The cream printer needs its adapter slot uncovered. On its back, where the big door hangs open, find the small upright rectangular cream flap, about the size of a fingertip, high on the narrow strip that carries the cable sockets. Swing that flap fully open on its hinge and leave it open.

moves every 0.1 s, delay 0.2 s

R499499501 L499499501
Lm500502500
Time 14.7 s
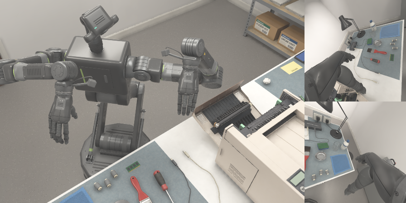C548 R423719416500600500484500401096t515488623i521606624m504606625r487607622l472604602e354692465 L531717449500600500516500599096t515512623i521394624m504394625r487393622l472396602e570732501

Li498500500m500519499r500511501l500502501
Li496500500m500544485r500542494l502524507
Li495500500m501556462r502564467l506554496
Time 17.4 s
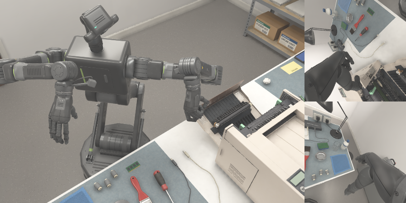C548 R423719416500600500484500401096t515488623i521606624m504606625r487607622l472604602e354692465 L553733445570571493557451566026t516481607i516425607m506457574r490460566l478461559e570734506

L510510502504513485500l501500500
L510510502504513484500
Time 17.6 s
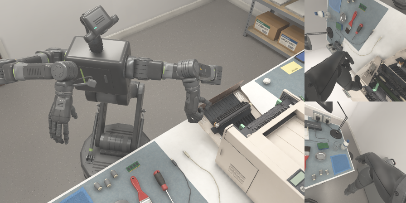C548 R423719416500600500484500401096t515488623i521606624m504606625r487607622l472604602e354692465 L556735445576564487557444559026t516481607i516425608m506457574r490460566l478461559e571736508

L509510502504514485500
L510510502504514485500
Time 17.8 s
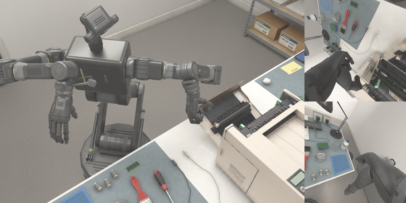C548 R423719416500600500484500401096t515488623i521606624m504606625r487607622l472604602e354692465 L558737445581556482556436553026t516481607i516425608m506457574r490460566l479461559e571737510

L510510503504513485500
L510511503503513484500
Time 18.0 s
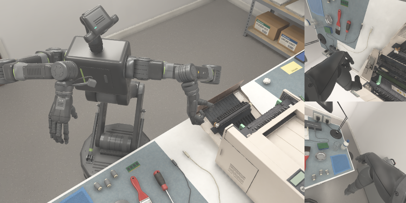C548 R423719416500600500484500401096t515488623i521606624m504606625r487607622l472604602e354692465 L560739445584548475554429545026t516481607i516425608m506457574r490460566l479461559e571739513

L509510502503514484500
L510510502504514484500
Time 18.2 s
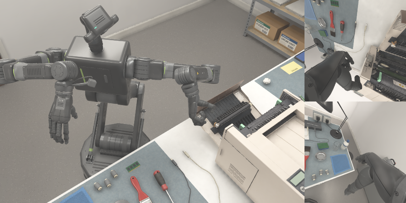C548 R423719416500600500484500401096t515488623i521606624m504606625r487607622l472604602e354692465 L562741445586540469550423539026t516481607i516425608m506457574r490460566l479461559e570741516

L509510502504513485500
L509511502504513485500e495515524
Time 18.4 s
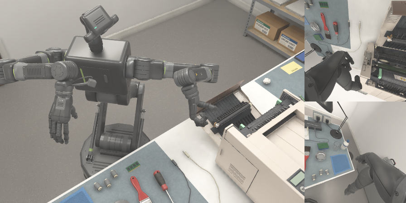C548 R423719416500600500484500401096t515488623i521606624m504606625r487607622l472604602e354692465 L565743445587531461545417533026t516481607i516425608m506457574r490460566l479461559e570744520

L509511502504514485500e492520521
L509511501504514485500e491522522
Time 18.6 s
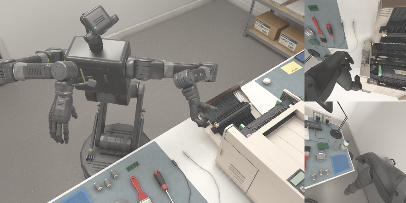C548 R423719416500600500484500401096t515488623i521606624m504606625r487607622l472604602e354692465 L567745445586523455538411527026t516481607i516425608m506456574r490460566l479461559e569746525

L509511501504514485500e490520525
L509511501504514484500e488520525
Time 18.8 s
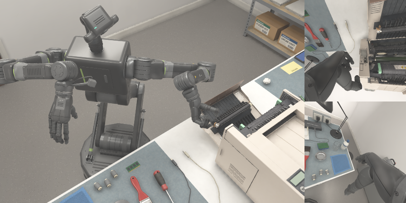C548 R423719416500600500484500401096t515488623i521606624m504606625r487607622l472604602e354692465 L568747445583516447531407520026t516481607i516425608m506457574r490460566l479461559e568749529

L508511500504513484500e487522523
L507510500503513485500e484525520
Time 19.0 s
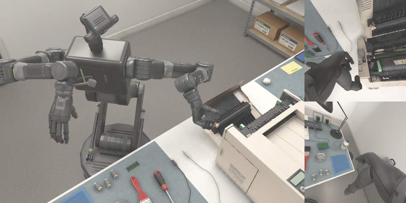C548 R423719416500600500484500401096t515488623i521606624m504606625r487607622l472604602e354692465 L570749445579509440523404515026t516481607i516425608m506457574r490460566l479461559e566753533

L506509499503514485500e484520523
L505508500504513486500e486513523
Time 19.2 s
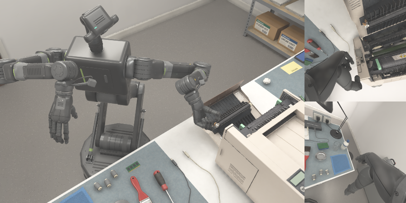C548 R423719416500600500484500401096t515488623i521606624m504606625r487607622l472604602e354692465 L572751444574503433513402511026t516481607i516425608m506456574r490460566l479461559e563757538

L503506500503510488500e488510517
L501503500502507492500e491508509
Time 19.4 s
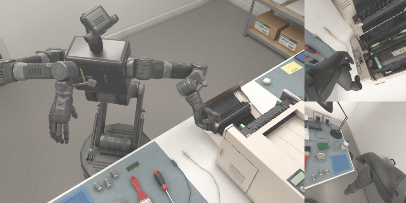C548 R423719416500600500484500401096t515488623i521606624m504606625r487607622l472604602e354692465 L573753444568497426504400508026t516481607i516425608m506456574r490460566l479461559e560762542

hold
hold
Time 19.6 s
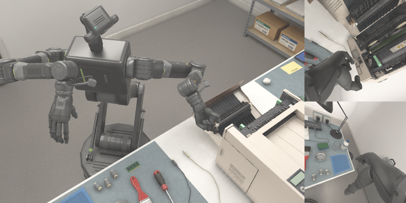C548 R423719416500600500484500401096t515488623i521606624m504606625r487607622l472604602e354692465 L573754444563494422497400506026t516481607i516425608m506456574r490460566l479461559e558763546

hold
hold
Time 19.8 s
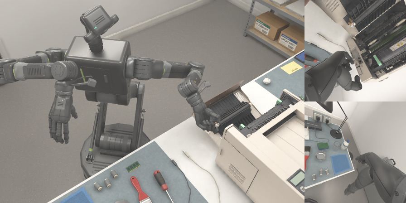C548 R423719416500600500484500401096t515488623i521606624m504606625r487607622l472604602e354692465 L573754444561493421496400506026t516481607i516425608m506456574r490460566l479461559e557765547

hold
L498498500
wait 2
L499498498
L503497492500501500500
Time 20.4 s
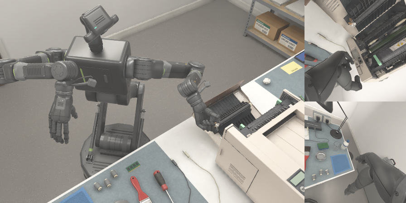C548 R423719416500600500484500401096t515488623i521606624m504606625r487607622l472604602e354692465 L573754444561493421496400506026t516481607i516425608m506456574r490460566l479461559e557765547

L507496486500502500500
L510498483500502500500
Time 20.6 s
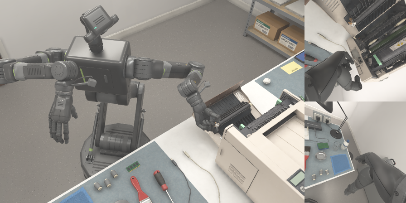C548 R423719416500600500484500401096t515488623i521606624m504606625r487607622l472604602e354692465 L573754443561493421496400506026t516481607i516425608m506456574r490460566l479461559e557765547

L509499484
L507500488
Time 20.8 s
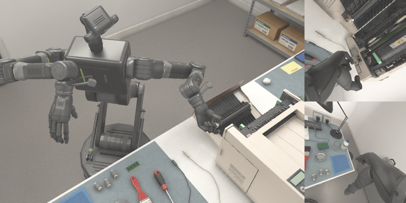C548 R423719416500600500484500401096t515488623i521606624m504606625r487607622l472604602e354692465 L575753440560493420496400506026t516481607i516425608m506456574r490460566l479461559e558764545

L505499492
L504499494
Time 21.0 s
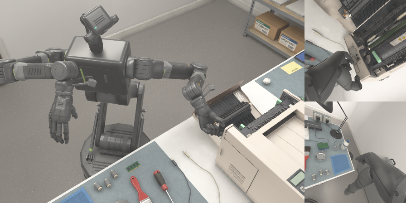C548 R424719416500600500484500401096t515488623i521606624m504606625r487607622l472604602e354692465 L577753437559493420496400506026t516481607i516425608m506456574r490460566l479461559e560763543

L502498496
L502496496
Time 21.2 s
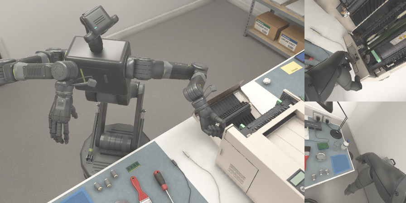C548 R423719416500600500484500401096t515488623i521606624m504606625r487607622l472604602e354692465 L578754436559493420496400506026t516481607i516425607m506456574r490460566l479461559e560762541

L502494497
L501492497i500500502
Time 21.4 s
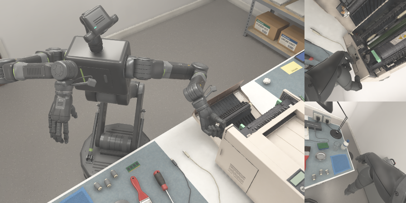C548 R423719416500600500484500401096t515488623i521606624m504606625r487607622l472604602e354692465 L578754436559494420497400505026t516481607i516425606m506456574r490460566l479461559e561762541

L501491497
L501489497
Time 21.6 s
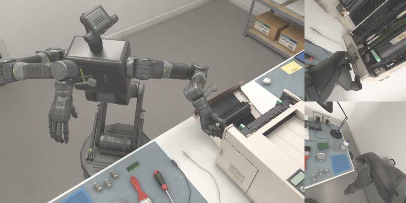C548 R423719416500600500484500401096t515488623i521606624m504606625r487607622l472604602e354692465 L578753436559494420497400505026t516481607i516424606m506456574r490460566l479461559e561762541

L501487497i500502502
Li500505502
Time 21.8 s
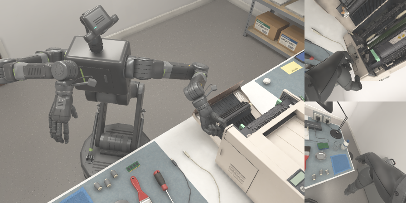C548 R424719416500600500484500401096t515488623i521606624m504606625r487607622l472604602e354692465 L578752436559495420497400504028t516481607i516422607m506456574r490460566l479461559e561761540

Li501508502
L501493496i501511501
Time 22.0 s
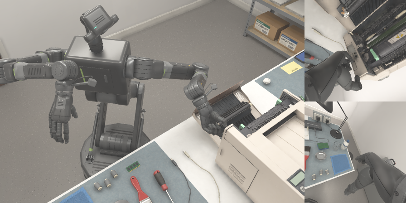C548 R424719416500600500484500401096t515488623i521606624m504606625r487607622l472604602e354692465 L578751436559495420497400504030t516481607i516417608m506456574r490460566l479461559e561761540

Li501513500
Li501514499
L501493495i501516499
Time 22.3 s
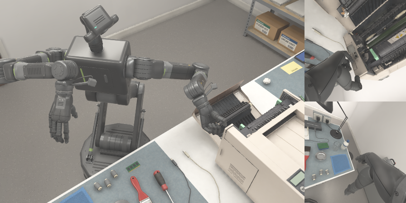C548 R423719416500600500484500401096t515488623i521606624m504606625r487607622l472604602e354692465 L578751436559495420497400504030t516482607i516417609m506456574r490460566l479461559e562761539

L500491496i502517498
L500490496i502517498
Li503518497
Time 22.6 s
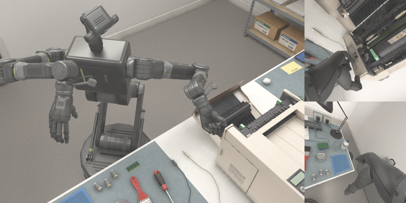C548 R424719416500600500484500401096t515488623i521606624m504606625r487607622l472604602e354692465 L578751436559496420498400503030t516481607i515418609m506456574r490460566l479461559e562761540

L500490496i503520496
Li503521495
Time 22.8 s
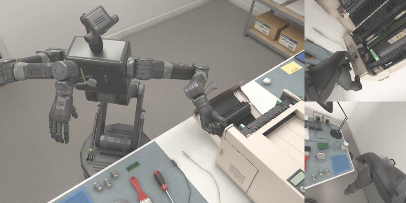C548 R424719416500600500484500401096t515488623i521606624m504606625r487607622l472604602e354692465 L578751436559496420498400503030t516481607i515418609m506456574r490460566l479461559e562761539

L500490497i503522494
Li503523494
L499489498i503524493
Li503524492
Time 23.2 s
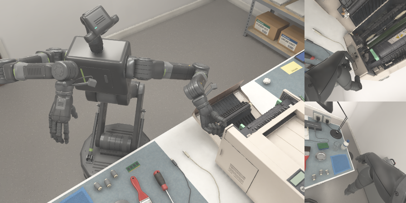C548 R424719416500600500484500401096t515488623i521606624m504606625r487607622l472604602e354692465 L578751436559496420498400503029t516481607i516418609m506456574r490460566l479461559e562761539

L498489499i503525492
L498488500i504525491
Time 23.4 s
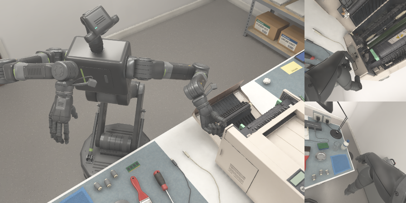C548 R424719416500600500484500401096t515488623i521606624m504606625r487607622l472604602e354692465 L578751436559496420498400503029t516481607i516419609m506456574r490460566l479461559e561761540

L497488500i504526490
L497488501
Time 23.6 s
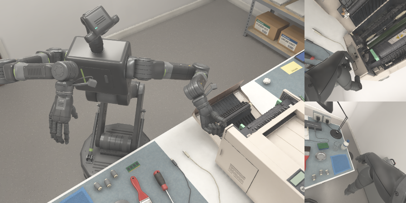C548 R424719416500600500484500401096t515488623i521606624m504606625r487607622l472604602e354692465 L578751436560496420497400503029t516481607i515419609m506456574r490460566l479461559e561761540

L496489502i504526489
L495489503498501499500i505527488
